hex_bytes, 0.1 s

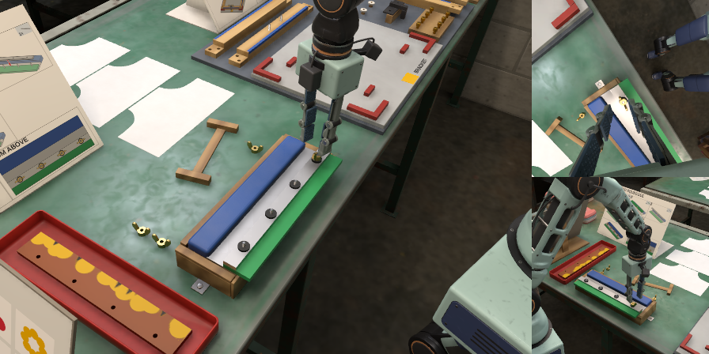R 125 583 700, 0 100 0, 63 0 -77, 36. Base. Camera 1520, 4 70 71, 100 -5 0

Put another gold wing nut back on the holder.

7F87797F67E87F6585BCD800800800
